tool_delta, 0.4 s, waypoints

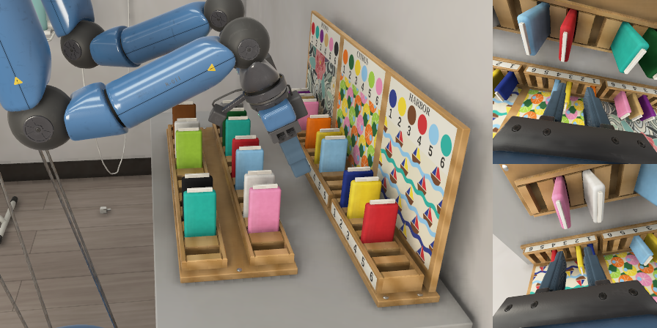R 97 418 864, 42 91 7, -16 0 99, 33. L 59 417 1091, 42 91 7, -16 0 99, 32. Base. Camera 1412, 1 44 90, 100 -3 0

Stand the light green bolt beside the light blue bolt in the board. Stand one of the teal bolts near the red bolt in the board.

R645495443500501500500 L645525444500501500500 B500500500
